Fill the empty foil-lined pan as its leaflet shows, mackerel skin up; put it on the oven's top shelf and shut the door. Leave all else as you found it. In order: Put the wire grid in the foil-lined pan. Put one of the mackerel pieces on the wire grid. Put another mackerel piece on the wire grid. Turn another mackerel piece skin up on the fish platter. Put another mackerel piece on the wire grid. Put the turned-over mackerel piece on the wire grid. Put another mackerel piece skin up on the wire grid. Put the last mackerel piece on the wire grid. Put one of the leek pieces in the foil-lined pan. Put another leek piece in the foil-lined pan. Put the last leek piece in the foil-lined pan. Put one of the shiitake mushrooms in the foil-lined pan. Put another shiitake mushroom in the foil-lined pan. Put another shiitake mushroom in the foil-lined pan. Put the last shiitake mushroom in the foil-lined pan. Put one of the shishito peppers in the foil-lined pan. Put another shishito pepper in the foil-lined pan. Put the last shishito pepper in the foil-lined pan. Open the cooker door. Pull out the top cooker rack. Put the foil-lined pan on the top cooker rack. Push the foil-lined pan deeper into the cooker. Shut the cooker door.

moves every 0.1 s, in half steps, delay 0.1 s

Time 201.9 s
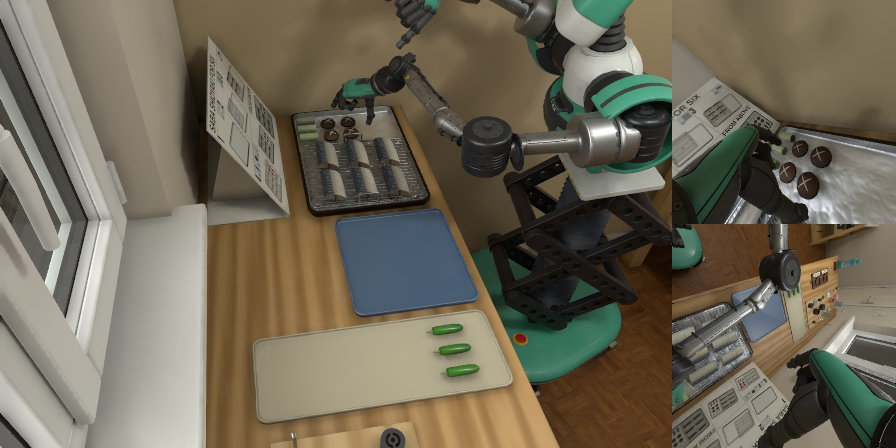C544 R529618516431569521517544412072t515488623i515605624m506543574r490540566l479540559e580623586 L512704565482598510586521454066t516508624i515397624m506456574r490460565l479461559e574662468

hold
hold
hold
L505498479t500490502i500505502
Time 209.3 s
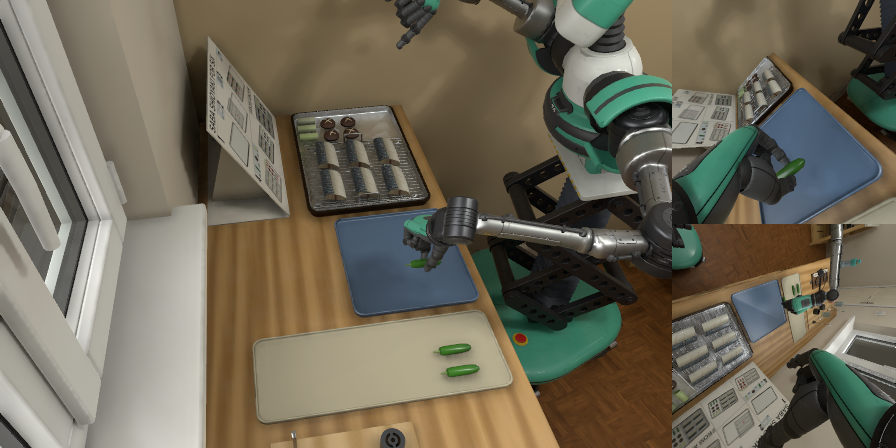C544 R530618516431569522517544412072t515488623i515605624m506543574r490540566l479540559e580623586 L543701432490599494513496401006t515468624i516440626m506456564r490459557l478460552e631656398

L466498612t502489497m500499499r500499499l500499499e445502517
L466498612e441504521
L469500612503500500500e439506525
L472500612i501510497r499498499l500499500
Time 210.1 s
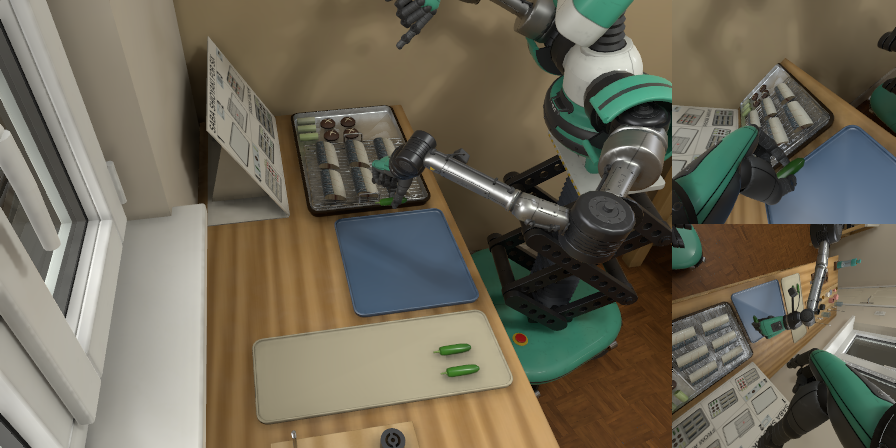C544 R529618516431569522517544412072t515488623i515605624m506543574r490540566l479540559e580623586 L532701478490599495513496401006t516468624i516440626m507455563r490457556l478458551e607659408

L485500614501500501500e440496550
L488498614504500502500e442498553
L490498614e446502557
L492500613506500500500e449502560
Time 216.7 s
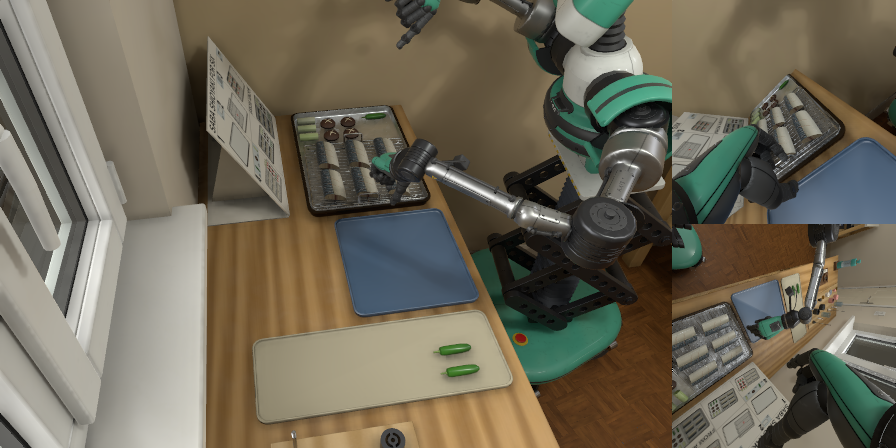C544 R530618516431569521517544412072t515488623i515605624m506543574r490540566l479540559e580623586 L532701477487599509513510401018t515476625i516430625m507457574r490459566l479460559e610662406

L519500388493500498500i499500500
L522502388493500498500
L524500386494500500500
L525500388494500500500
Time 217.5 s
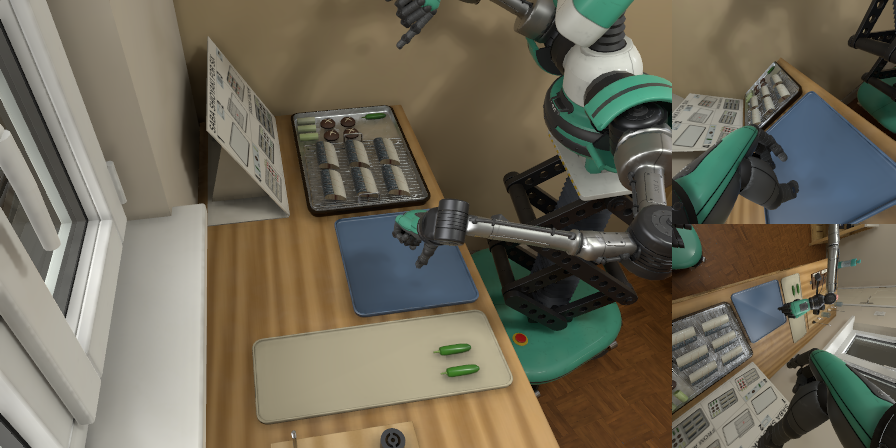C544 R530618516431569521517544412072t515488623i515605624m506543574r490540566l479540559e580623586 L541701431489599502513503401018t515476625i515430625m507457574r490459566l479460559e629658398

L529500390494500500500
L531502391493500498500
L529500392
L527500397493500498500
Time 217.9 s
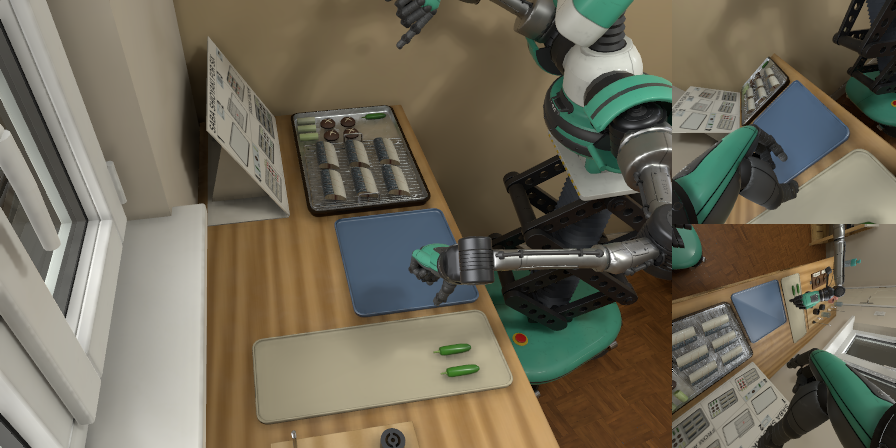C544 R530618516431569521517544412072t515488623i515605624m506543574r490540566l479540559e580623586 L547702408489599499513500401018t515476625i515430625m507457574r490459566l479460559e633657397

L524500416
L517500441
L510500469
hold
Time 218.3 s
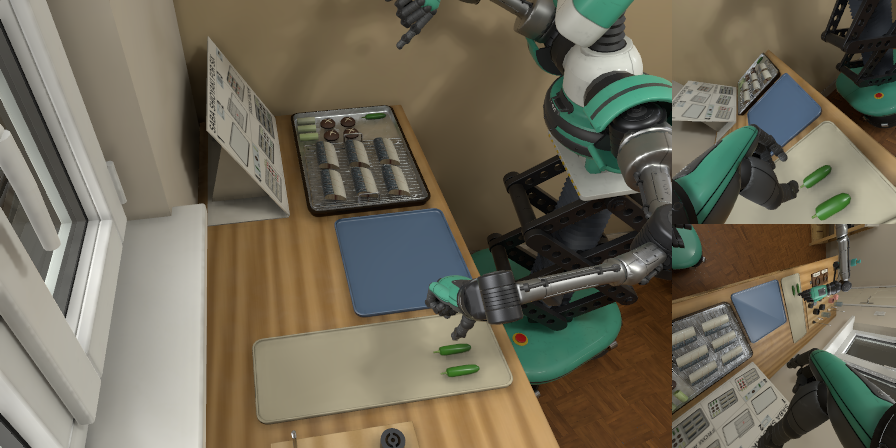C544 R530618516431569521517544412072t515488623i515605624m506543574r490540566l479540559e580623586 L551702391489599496513498401018t515476625i515430625m507457574r490459566l479460559e633657397

hold
L499498501
hold
hold
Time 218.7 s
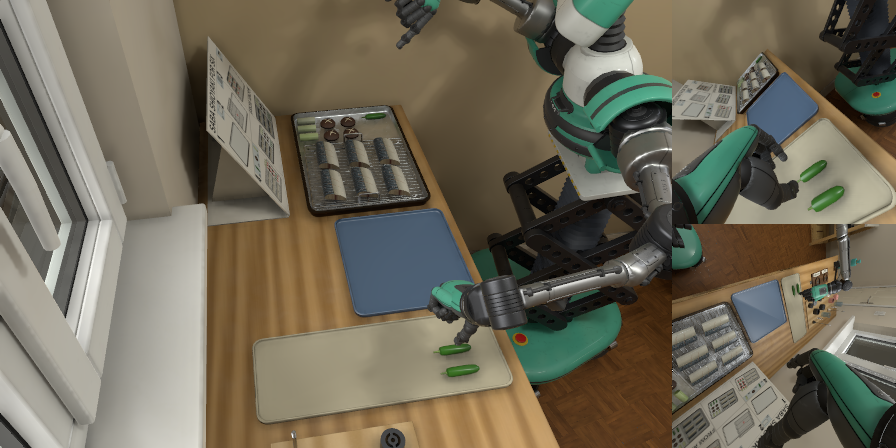C544 R530618516431569521517544412072t515488623i515605624m506543574r490540566l479540559e580623586 L552702389490599496513497401018t515476625i515430625m507457574r490459566l479460559e632657397

hold
L507524502499500499500
L515548502497500500500
L518564502
L513560502
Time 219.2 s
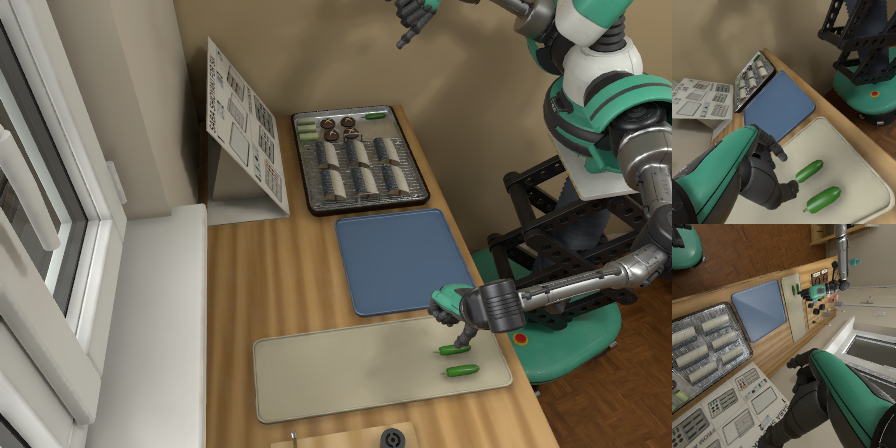C544 R529618516431569521517544412072t515488623i515605624m506543574r490540566l479540559e580623586 L553706390490599495513496401018t515476625i515430625m507457574r490459566l479460559e634657397

L506550500
L501536501
L500520500
L500506500
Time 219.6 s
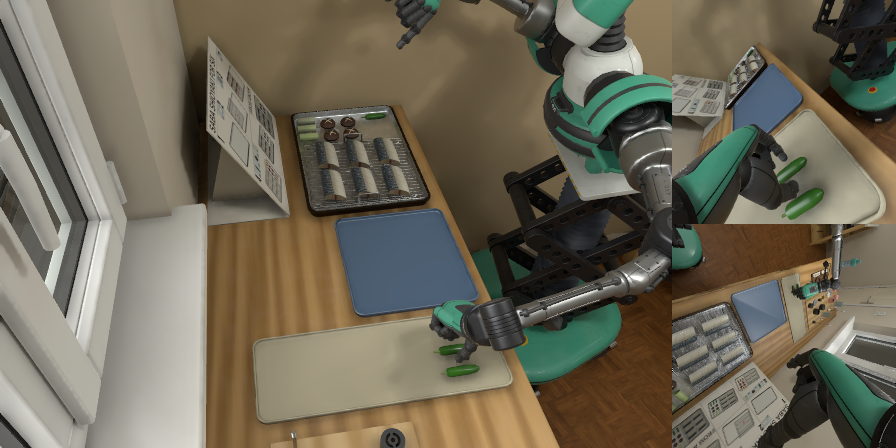C544 R530618516431569521517544412072t515488623i515605624m506543574r490540566l479540559e580623586 L554716390490599495513496401018t515476625i515430625m507457574r490459566l479460559e635658397

hold
Lt500496500i500503500
Lt500494500i500506500
L500500500499500499500t500494500
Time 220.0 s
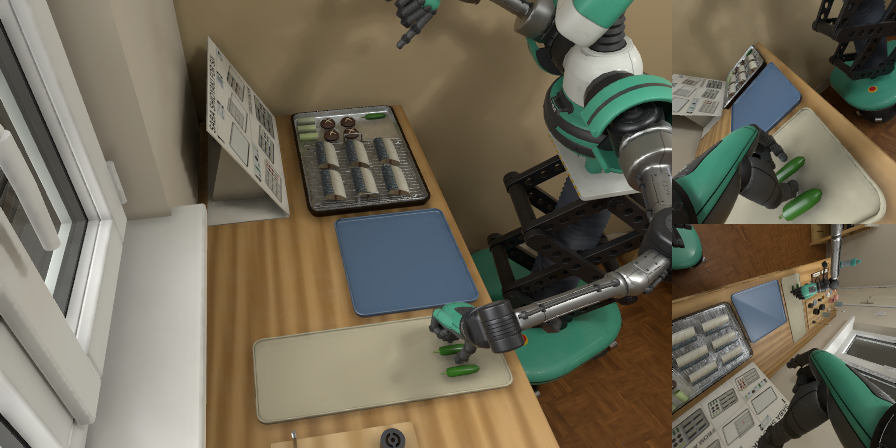C544 R530618516431569521517544412072t515488623i515605624m506543574r490540566l479540559e580623586 L554718390490599495513496401017t515476625i515430626m507457574r490459566l479460559e635658397

Lt500495500i501506500
Lt500495500i501506500
Lt500495500i501506500
Lt500498499i500503499
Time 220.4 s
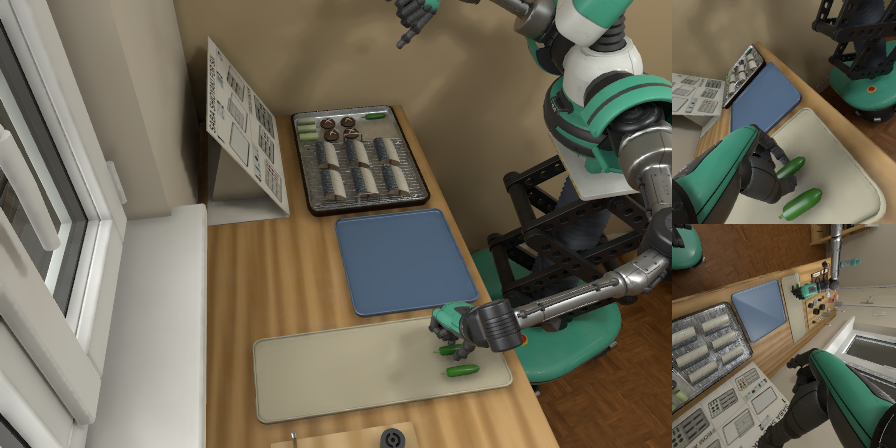C544 R530618516431569521517544412072t515488623i515605624m506543574r490540566l479540559e580623586 L554718390490599494513496401007t515469625i515437626m507457574r490459566l479460559e635658397

Lt500494498i501506498m500500499r500500499
Lt501490496i502510496m500500497r500500497l500500497
Lt501489497
L501494501i501510497m500500497r500500497l501500497
L501468501m500500497r500500497l501499498
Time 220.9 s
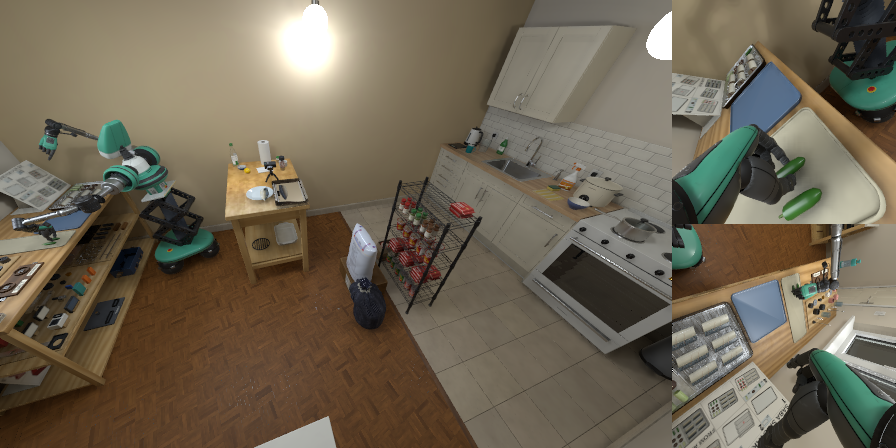C539 R000681645428569508532544416072t515488623i515605624m506543574r490540566l479540559e022686723 L033781526492599493531495405005t515467624i516439625m507457571r490460564l478460557e111721548

L499440506m500500497l501499498
L487420525m500500497r500500497l500500498
L474420549m500500497l500500498
L460446576m500500497r500499497l500500498
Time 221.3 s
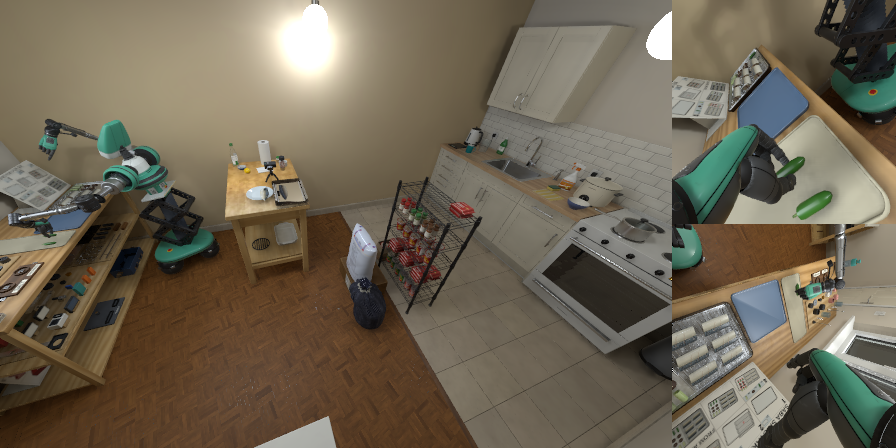C539 R000681645428569508532544416072t515488623i515605624m506543574r490540566l479540559e022686723 L032771528492599492531495405005t515467624i515439625m507456568r490460561l479460554e112719548

L452476593503500501500
L446494602m500500497r500499498l500499498
L445498605
L445500605
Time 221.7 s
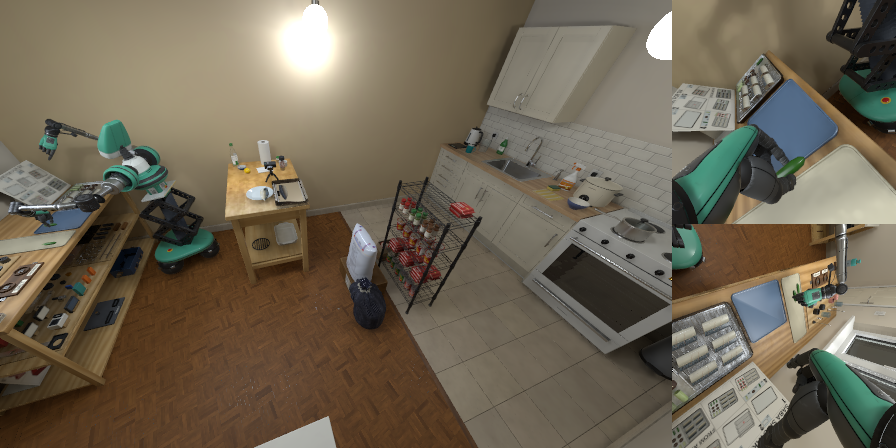C539 R000681645428569509532544416072t515488623i515605624m506543574r490540566l479540559e022686723 L023764545492599493531496405005t515467624i515439625m507456565r490459558l478459552e110719548

L447500604m500499499r500499499
L447498604e457510503
L447498604
L448498605
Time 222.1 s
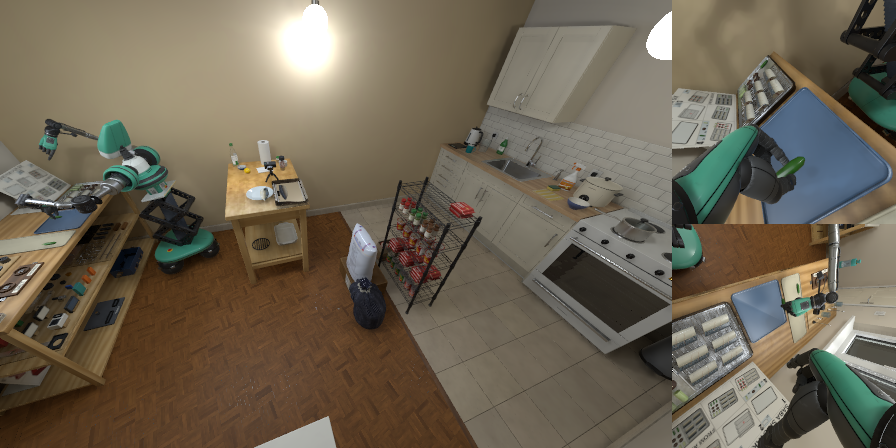C539 R000681645428569509532544416072t515488623i515605624m506543574r490540566l479540559e022686723 L013764564492599493531495405005t515467624i515439625m507456563r490458557l478459551e103722548

L452500608
L453500607
L456500607
L459500608e437512523
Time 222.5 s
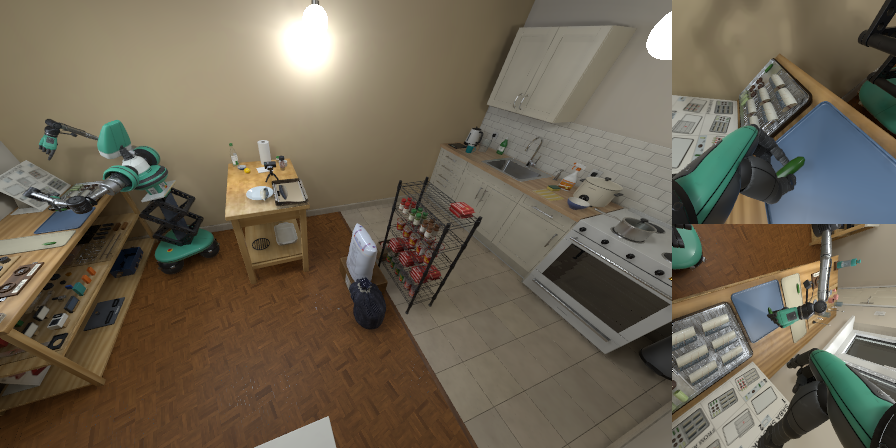C539 R000681645428569508532544416072t515488623i515605624m506543574r490540566l479540559e022686723 L002764588491599492531495405005t515467624i515439625m507455562r490458556l478459551e091726550

L460498610e434506527
L463498610503500501500e432504531
L465500611
L468500612504500502500
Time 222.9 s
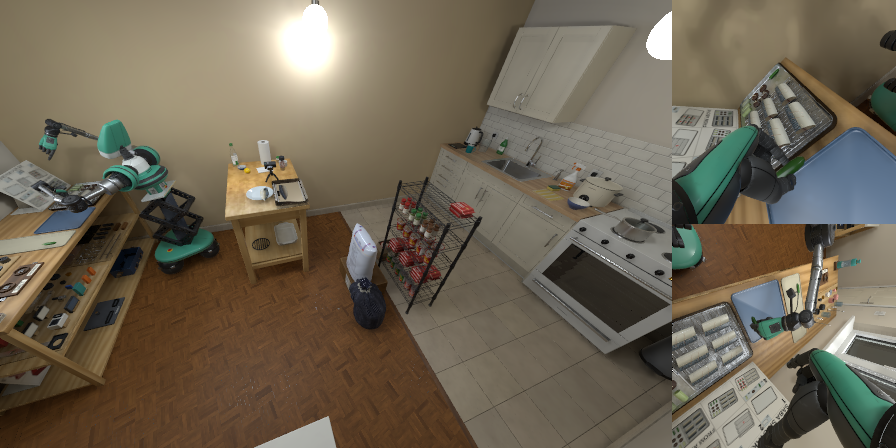C539 R000681645428569509532544416072t515488623i515605624m506543574r490540566l479540559e022686723 L000764607492599492531495405005t515467624i515439625m507455562r490458556l478459551e077727556

L469498613505500504500
L474498613507500503500
L475498612507500503500e442504548
L478500613e445500551
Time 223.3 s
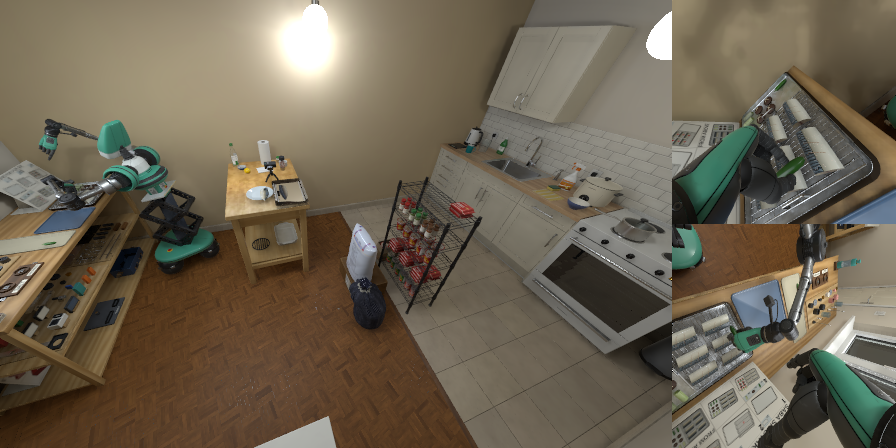C539 R000681645428569508532544416072t515488623i515605624m506543574r490540566l479540559e022686723 L000764633491599496531499405005t515467624i515439625m507455562r490458556l478459551e064730564

L479498614504500502500e446500557
L482500615507502503500e448502560
L484498614507500503500
L485500613506500501500
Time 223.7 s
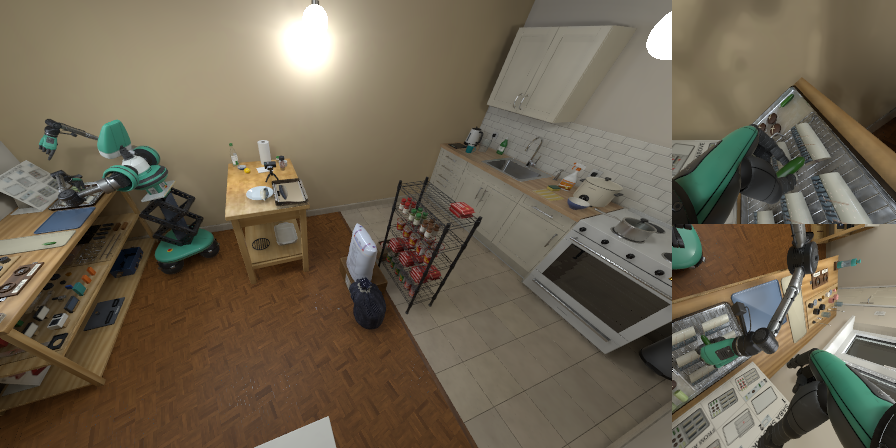C539 R000681645428569509532544416072t515488623i515605624m506543574r490540566l479540559e022686723 L000764656490599499531502405005t515467624i515439625m507455562r490458556l478459551e053730576

L485498615505500504500
L485500615505500504500
L484500614505500504500
L484500614506500501500e468492586
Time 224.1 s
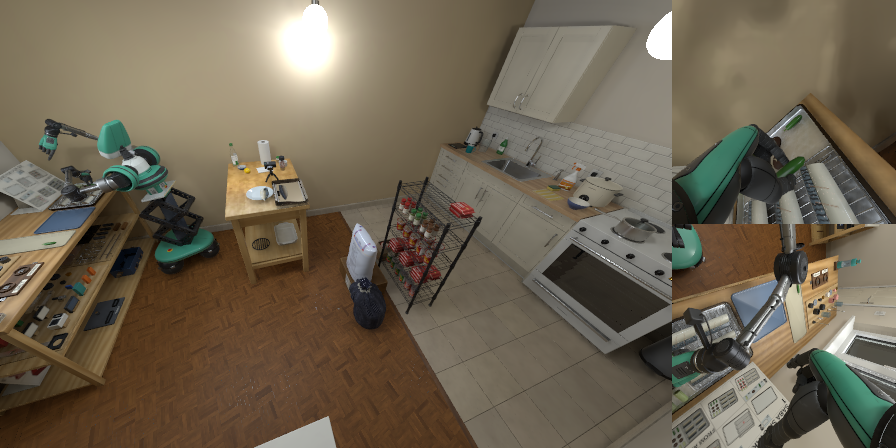C539 R000681645428569509532544416072t515488623i515605624m506543574r490540566l479540559e022686723 L000764680489599502531506405005t515467624i515439625m507455562r490458556l478459551e043730591

L485504608506500501500
L488524583504500502500
L492544552
L497536521502498503500
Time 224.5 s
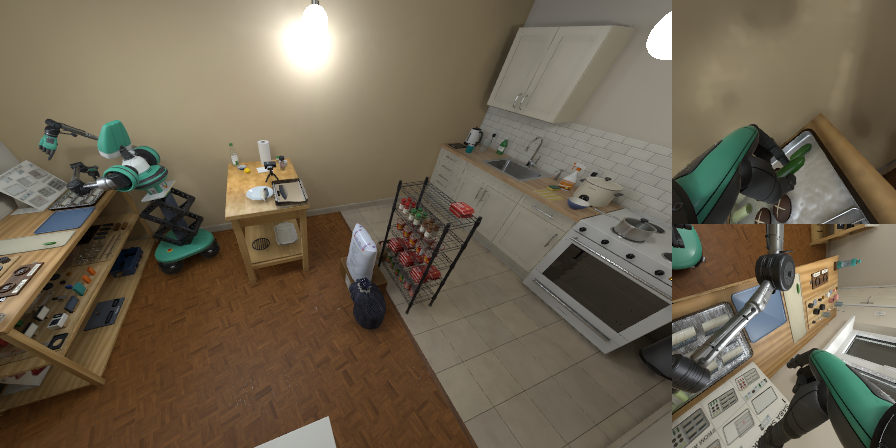C539 R000681645428569509532544416072t515488623i515605624m506543574r490540566l479540559e022686723 L000765699489599505531508405005t515467624i515439625m507455562r490458556l478459551e038730609

L499516506
L501502497501500502500
hold
hold
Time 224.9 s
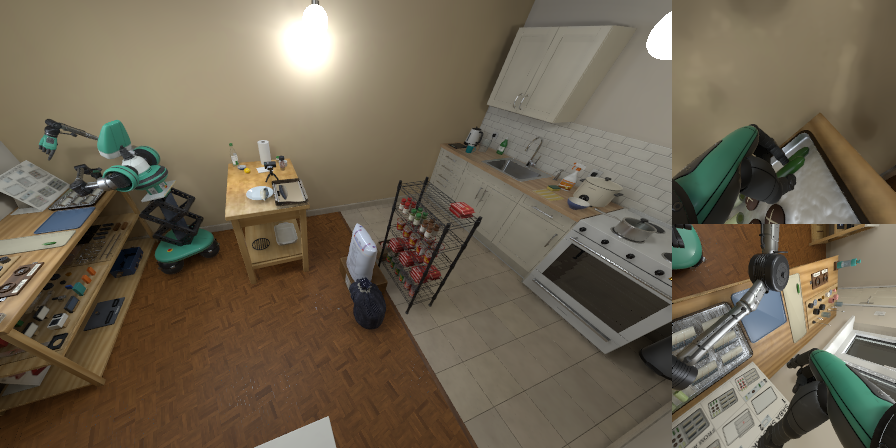C539 R000681645428569508532544416072t515488623i515605624m506543574r490540566l479540559e022686723 L000771704487599506531510405005t515467624i515439625m507455562r490458556l478459551e038732611

hold
hold
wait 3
L500518500
L501536502
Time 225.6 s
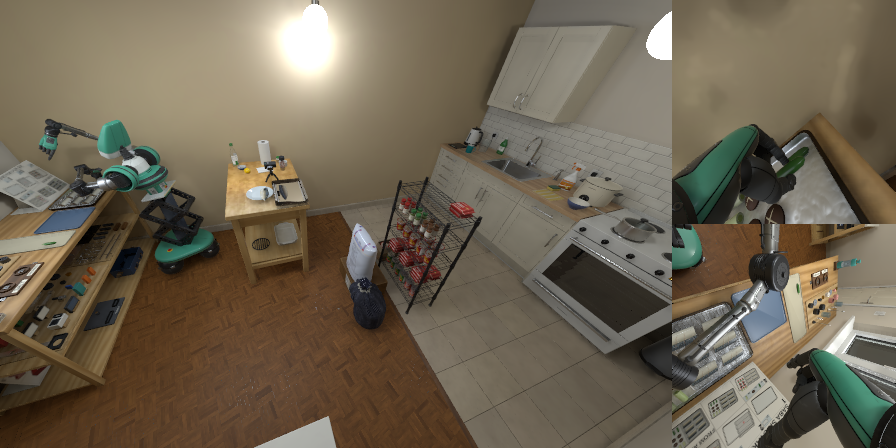C539 R000681645428569508532544416072t515488623i515605624m506543574r490540566l479540559e022686723 L000771704487599506531510405005t515467624i515439625m507455562r490458556l478459551e038732611

L503542501
L500532500501500502500
L500526500
L500524500t500493498i501508498r500499499
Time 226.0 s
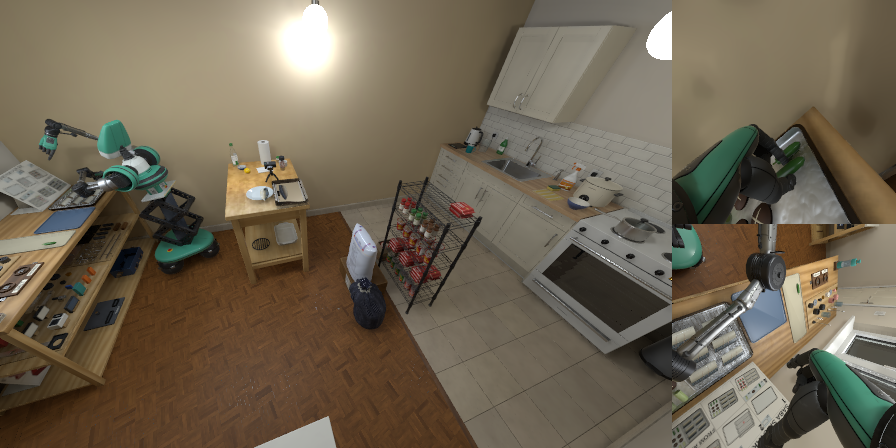C539 R000681645428569508532544416072t515488623i515605624m506543574r490540566l479540559e022686723 L000778704487599506531510405005t515467624i515439625m507455562r490458556l478459551e039736611

L502516499t500498499i500503499r500499500
Lt500501500i500499500r500501500
Lt500501500i500499500r500501500
Lt500502500i500499500
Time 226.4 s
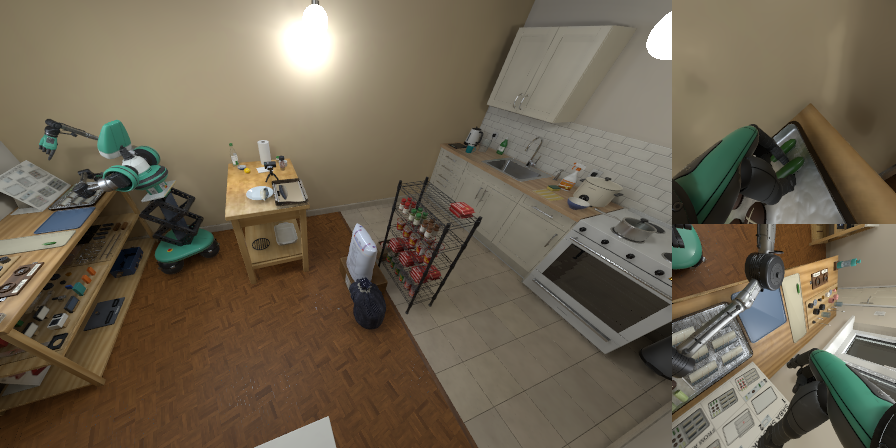C539 R000681645428569508532544416072t515488623i515605624m506543574r490540566l479540559e022686723 L000781704487599507531510405007t515468624i515437626m507455562r490458556l478459551e040738611

Lt500503500i500498499
Lt501505500i500497499
Lt501505501i500497500
L500496500t501505501i500499501
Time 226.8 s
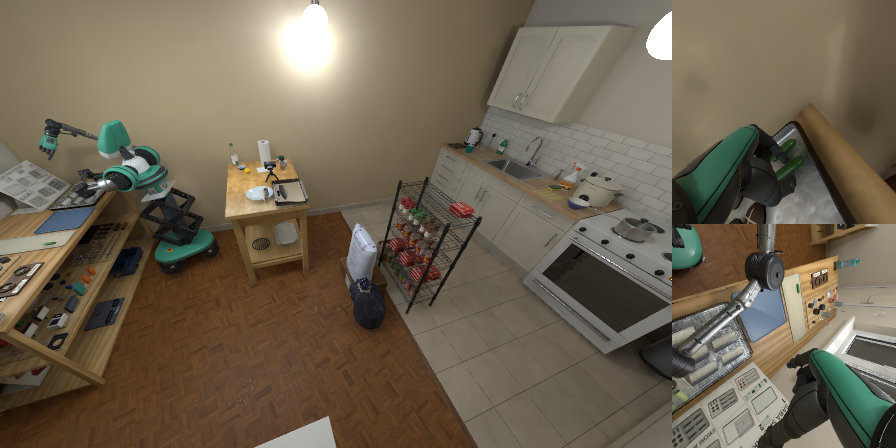C539 R000681645428569508532544416072t515488623i515605624m506543574r490540566l479540559e022686723 L000781704487599506531510405010t515470624i515434625m507455562r490458556l478459551e039738611

L500470500t500505501
L501440497i500501500e493468493
L503418479t500501500m500501504r500501502l500500502e494458475
L509416454t500499500m500501506r500501506l500501503
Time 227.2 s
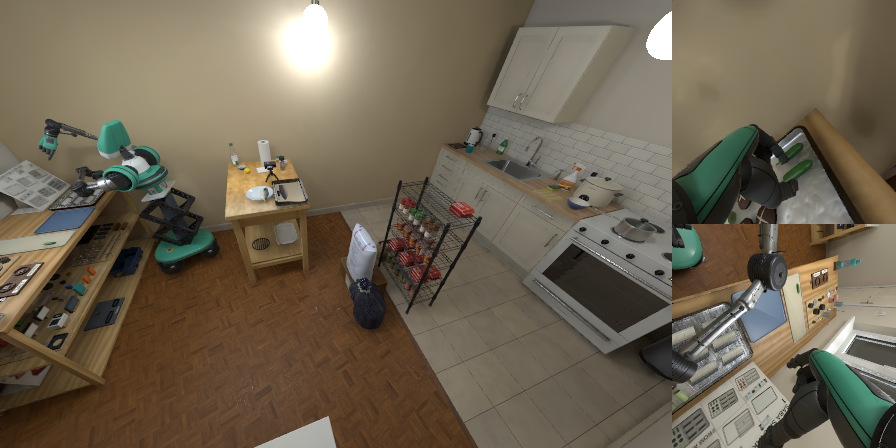C539 R000681645428569508532544416072t515488623i515605624m506543574r490540566l479540559e022686723 L000773703486599506531510405015t515475625i515434626m507455563r490458556l478459551e039735610

L513442422m499500506r500501505l501502506
L515474399m499500504
L516496386501500497500r500500502l500500503
L518500385m500500502r500500502l500500502e543506410
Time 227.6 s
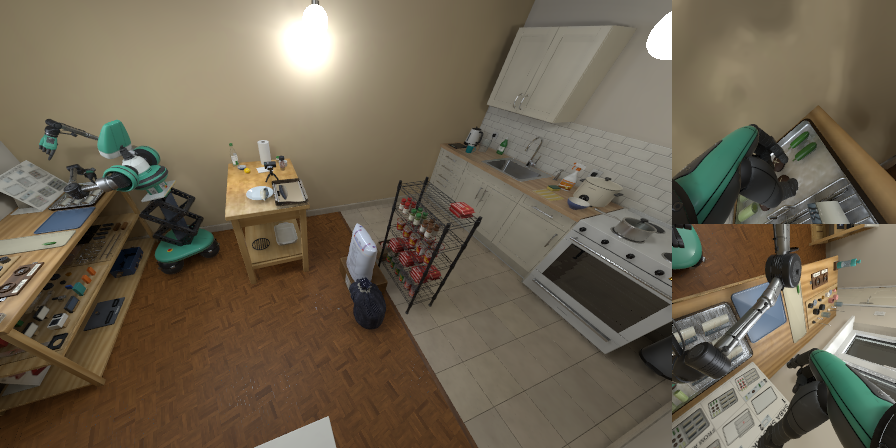C539 R000681645428569508532544416072t515488623i515605624m506543574r490540566l479540559e022686723 L000764687486599507531511406014t516474625i515433625m506456569r490459562l479461557e041731597

L518502385m500500502l500500502e548502414
L518500385m500500502r500500502
L519502382m500500502r500500502
L519502382m500500502
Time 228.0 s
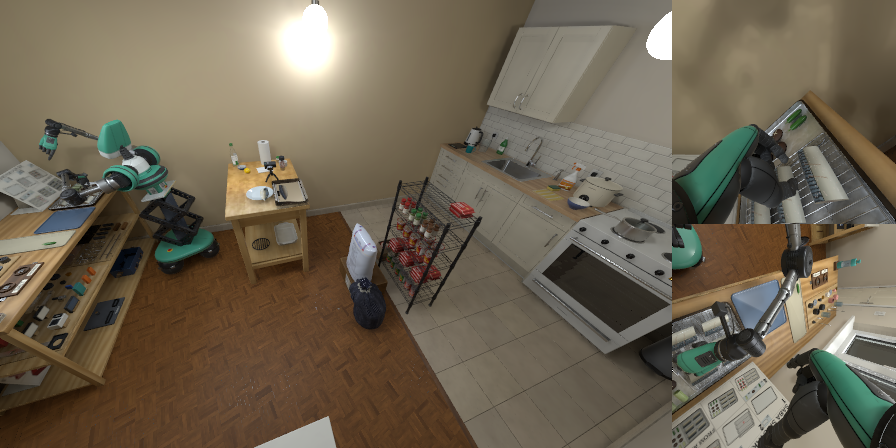C539 R000681645428569508532544416072t515488623i515605624m506543574r490540566l479540559e022686724 L000763664486599507531511406014t516474625i515433626m506457571r490460564l478461559e051732580

L520502384m500500502r500500501
L521502386m500500502e562496440
L524502386e564492444
L525502385
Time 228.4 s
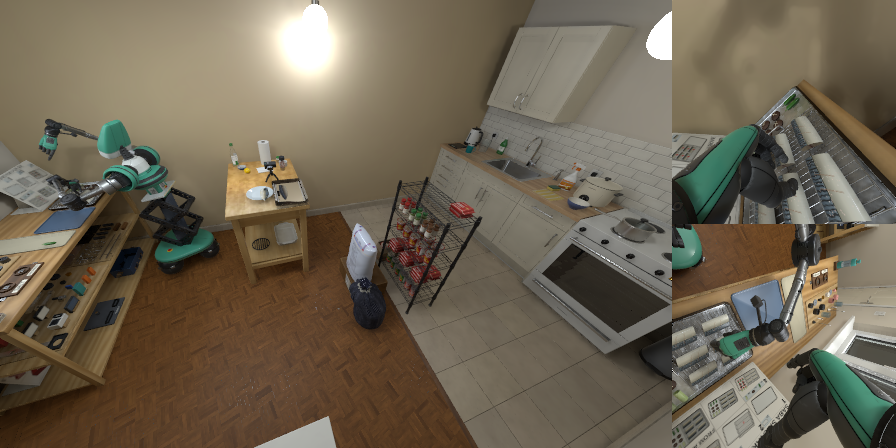C539 R000681645428569508532544416072t515488623i515605624m506543574r490540566l479540559e022686724 L000764640487599507531511406014t516474625i515433625m506457574r490460566l478461559e063733566

L528502386
L531500387500500500500
L532500388
L534502387t500502500i500498500
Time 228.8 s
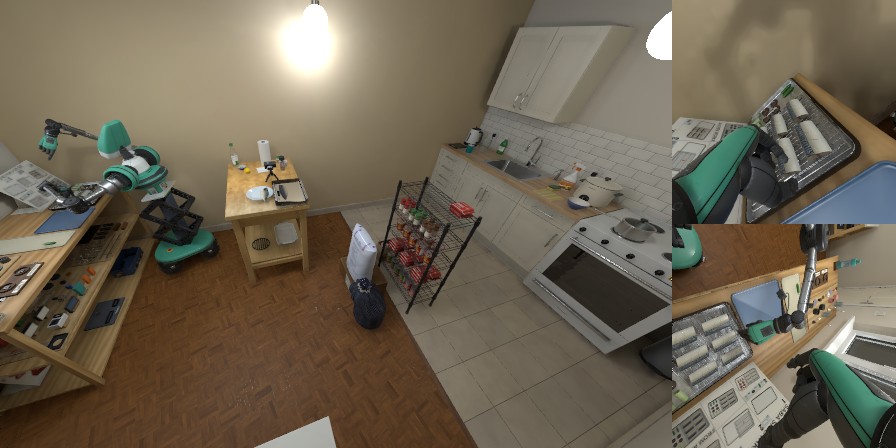C539 R000681645428569508532544416072t515488623i515605624m506543574r490540566l479540559e022686723 L000764617486599507531511406014t516474625i515433625m506457574r490460566l478461559e076732557

L535502389497500499500t500503500i500496500e563480473
L537500390496500498500
L539500391496500498500
L540500393495500496500
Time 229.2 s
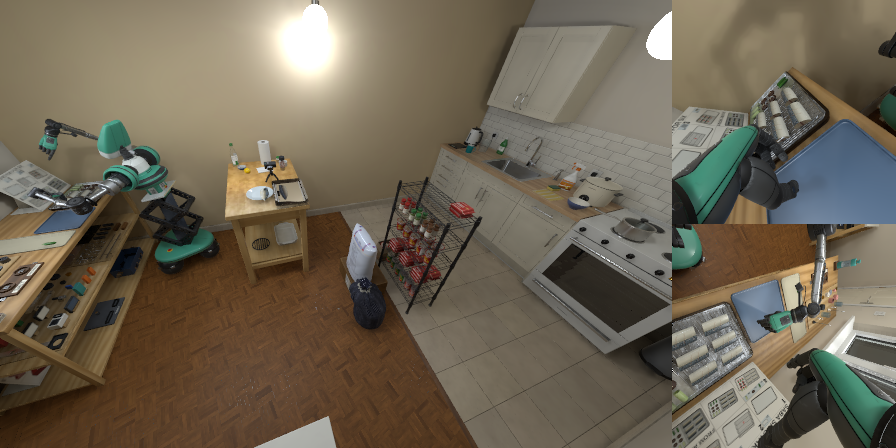C539 R000681645428569508532544416072t515488623i515605624m506543574r490540566l479540559e022686723 L000764595487599506531510405018t515476625i515430626m506457574r490460566l478460559e090728551

L540500393493500497500
L541500392493500497500
L544502393493500497500
L545500394494500499500
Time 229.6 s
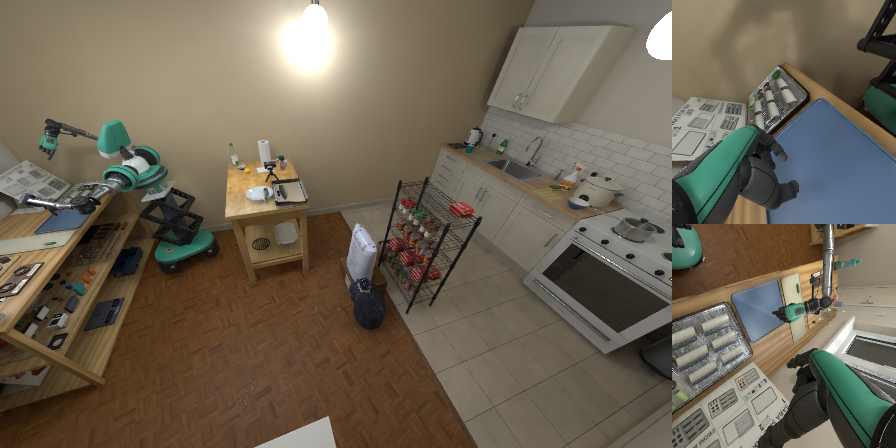C539 R000681645428569508532544416072t515488623i515605624m506543574r490540566l479540559e022686723 L006764575488599503531507405018t515477625i515430626m506457574r490460566l478460559e099725549

L545500394494500499500
L546500396493500497500
L546500396
L549502397495500496500
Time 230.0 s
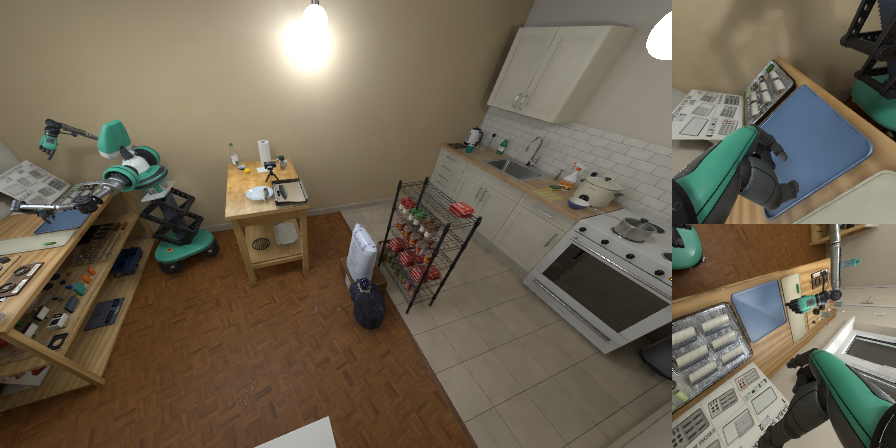C539 R000681645428569508532544416072t515488623i515605624m506543574r490540566l479540559e022686723 L017764551489599499531503405018t515477625i515430626m506457574r490460566l478460559e105723548

L549500397493500497500
L549500397
L550500398494500499500
L548502402494500499500e484496501
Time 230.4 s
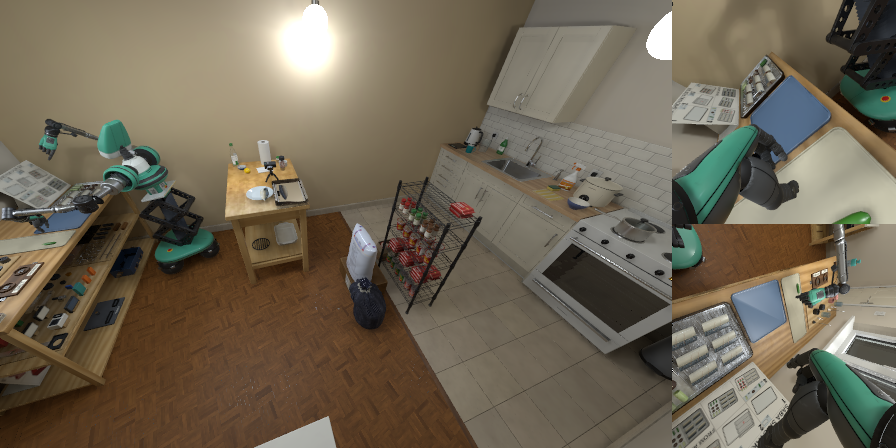C539 R000681645428569508532544416072t515488623i515605624m506543574r490540566l479540559e022686723 L026765530490599497531500405018t515477625i515430626m506457574r490460566l478460559e107722548

L539500422493500497500
L527500445
L514500473
hold
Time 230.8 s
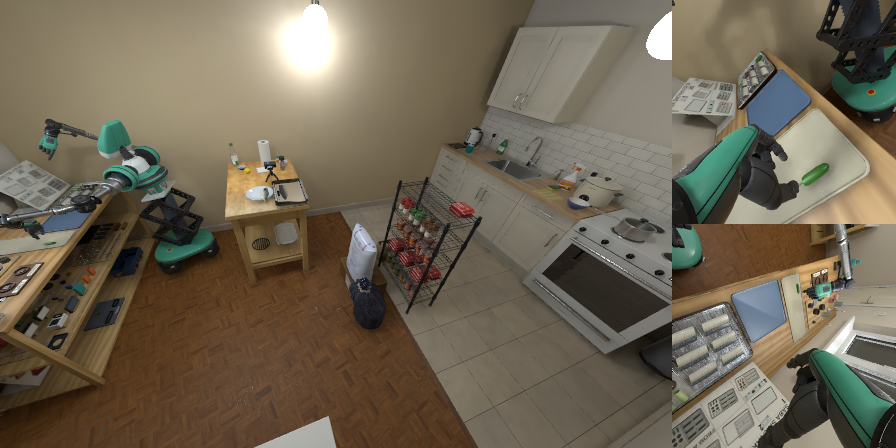C539 R000681645428569508532544416072t515488623i515605624m506543574r490540566l479540559e022686723 L034765515491599494531497405019t515477625i515430626m506457574r490460566l478460559e103721548

hold
hold
L500500500
hold
L500504500
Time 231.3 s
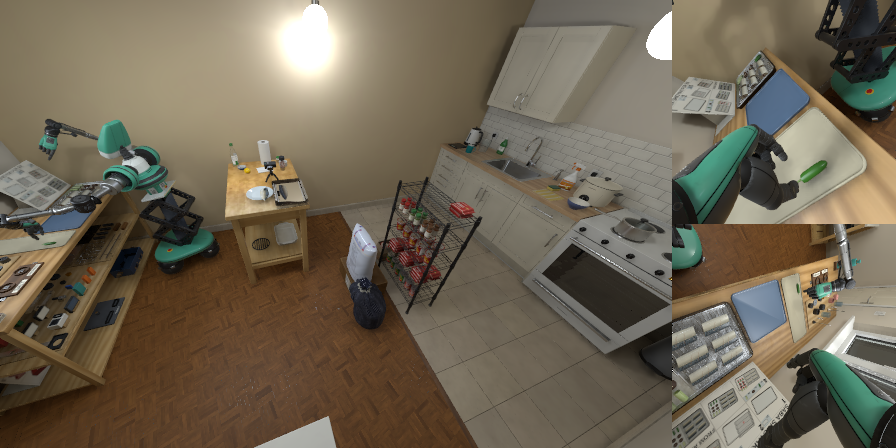C539 R000681645428569508532544416072t515488623i515605624m506543574r490540566l479540559e022686723 L034765514491599493531497405019t515477625i515430626m506457574r490460566l478460559e103722548

L507524503
L515546505
L517560504
L511562503500500500500
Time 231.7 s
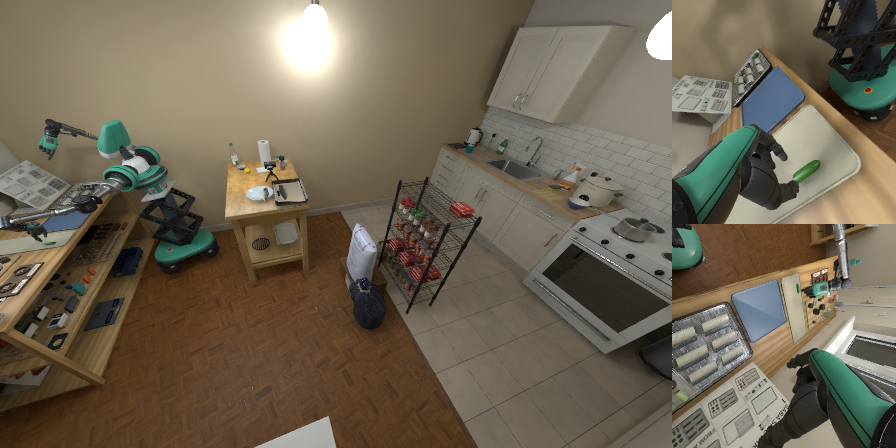C539 R000681645428569508532544416072t515488623i515605624m506543574r490540566l479540559e022686723 L035771515491599493531496405019t515477625i515430626m506457574r490460566l478460559e105722548

L506552501
L503538501
L500518500
L500506500
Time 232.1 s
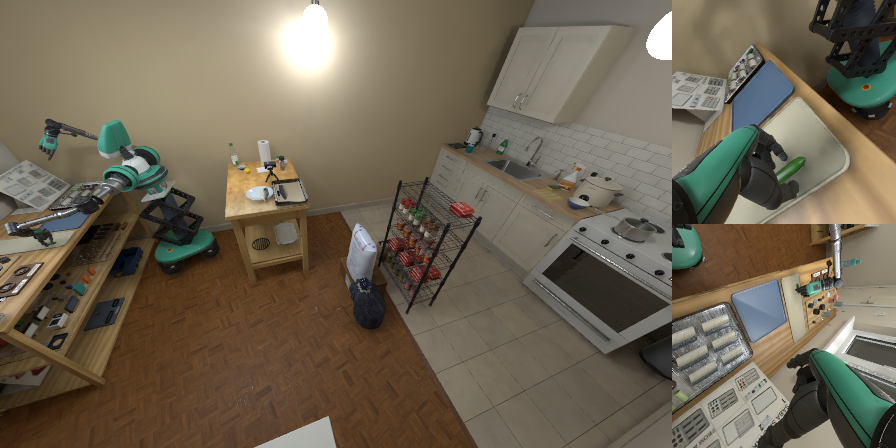C539 R000681645428569508532544416072t515488623i515605624m506543574r490540566l479540559e022686723 L036780515491599494531497405019t515477625i515430626m506457574r490460566l478460559e106724548

hold
Lt500495500i500503500
Lt500493500i500505500
hold
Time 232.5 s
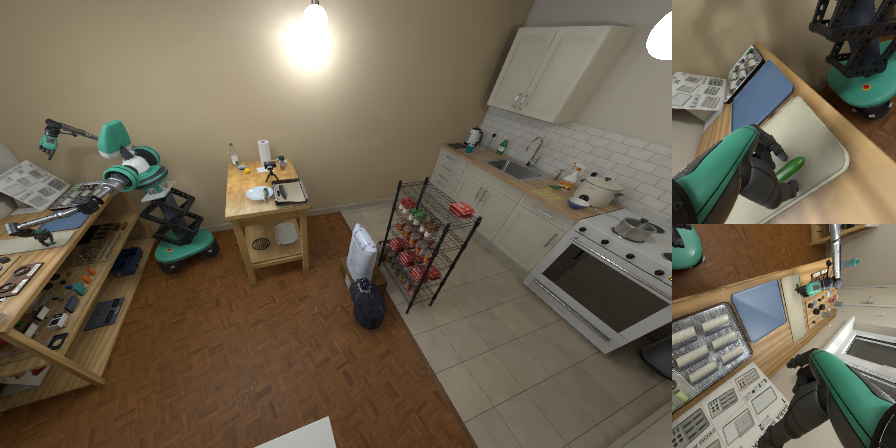C539 R000681645428569508532544416072t515488623i515605624m506543574r490540566l479540559e022686723 L036781515491599494531497405016t516474625i515430626m506457574r490460566l478461559e106724548

Lt500495500i500506500
Lt499495500i500506500
Lt499495500i500506500
Lt500495500i501507500
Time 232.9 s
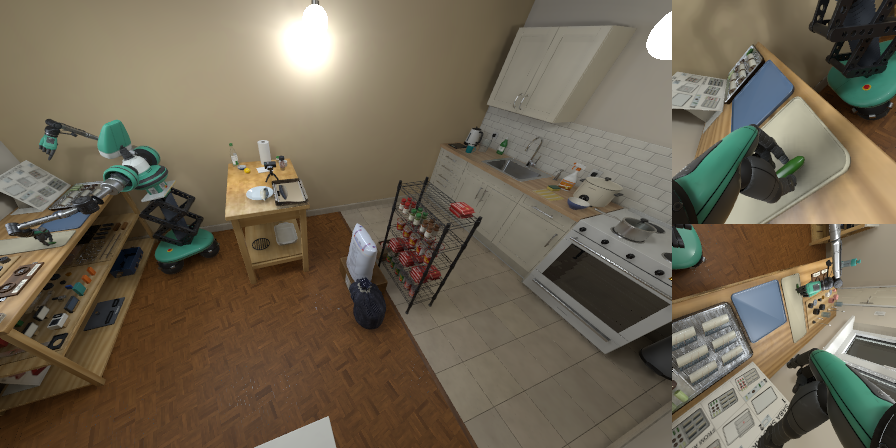C539 R000681645428569508532544416072t515488623i515605624m506543574r490540566l479540559e022686723 L036781515491599494531497405006t515468625i515436626m506457574r490460566l478461559e106724548

Lt501496498i501505498
Lt501492497i501509497m500500498r500500498l500500499
Lt501489496i502511496m500500497r500500497l501500497
L500496500m500500497
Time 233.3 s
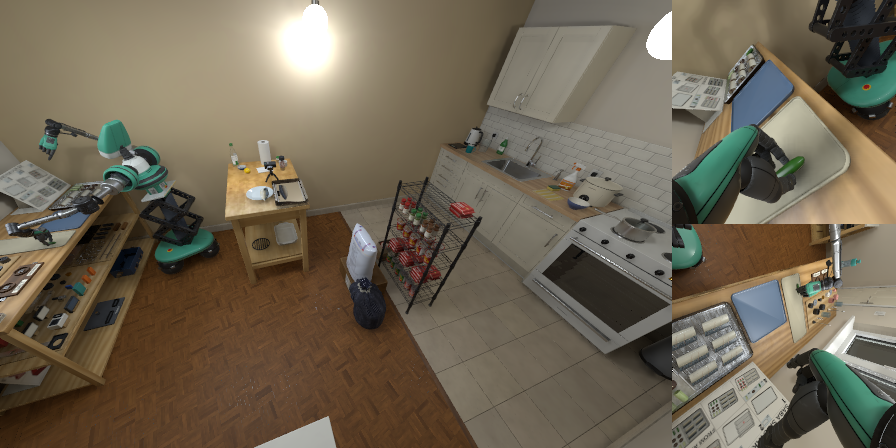C539 R000681645428569508532544416072t515488623i515605624m506543574r490540566l479540559e022686723 L036781515491599494531497405005t515467624i515438626m506457573r490460565l478460558e106724548

L500470500m500500497r500500497l501499498
L498440504t501490497m500500497r500500497l500500498
L488420526m500500497l500500498
L475420551m500500497r499500497l500500498
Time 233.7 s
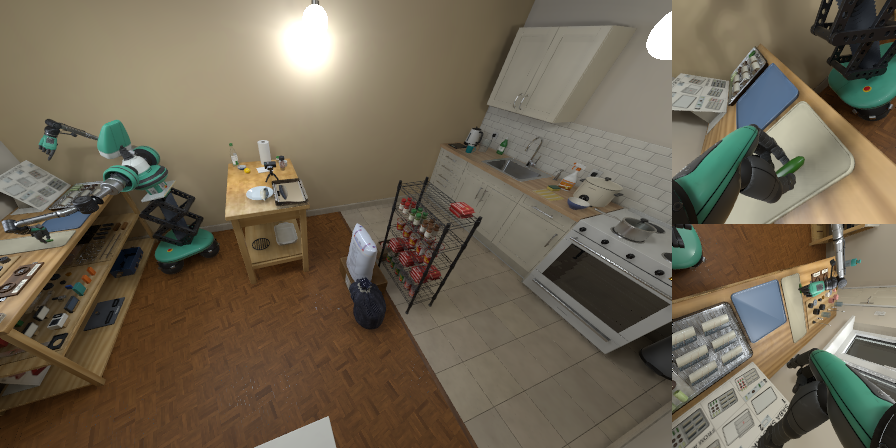C539 R000681645428569508532544416072t515488623i515605624m506543574r490540566l479540559e022686723 L036774516491599493531496405004t515466624i516438626m506456569r491460561l479460555e106723548

L461444578
L450474594m500500497r500499497l500499498
L447496604
L445500605m500500497r500499498l500499498
